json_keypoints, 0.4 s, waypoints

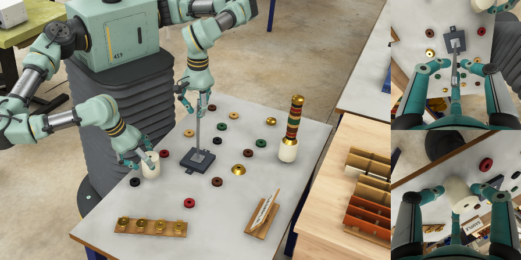R 437 -163 53, 22 40 -89, 43 78 46, 60, tips 0 -33 147, 35 20 147, -35 20 147. L 495 2 211, 0 0 -100, -74 -67 0, 22, tips 0 19 146, 17 -10 147, -16 -10 146. Base. Camera 1256 -620 888, -62 50 -61, 62 78 1
{"right": {"points": [410.8, -211.7, 159.7, 419.8, -194.6, 34.7, 454.3, -132.3, 71.3], "thumb": [0.0, -33.5, 146.8], "index": [35.3, 19.9, 147.0], "middle": [-34.9, 20.0, 146.9]}, "left": {"points": [494.5, 2.3, 331.3, 479.5, -11.8, 211.3, 510.6, 16.2, 211.4], "thumb": [0.0, 18.6, 146.2], "index": [17.2, -9.7, 146.5], "middle": [-16.0, -9.5, 146.5]}, "base": [0.0, 0.0, 0.000]}

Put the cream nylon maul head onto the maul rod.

{"right": {"points": [410.5, -211.8, 159.6, 420.8, -192.5, 35.9, 452.9, -134.8, 69.9], "thumb": [0.0, -23.7, 146.8], "index": [34.0, 19.3, 146.7], "middle": [-35.5, 20.7, 146.9]}, "left": {"points": [510.2, 0.1, 346.0, 482.0, -31.1, 225.9, 539.6, 31.4, 226.2], "thumb": [0.0, 40.6, 146.1], "index": [35.1, -20.7, 146.5], "middle": [-35.0, -20.5, 146.4]}, "base": [0.0, 0.1, 0.000]}
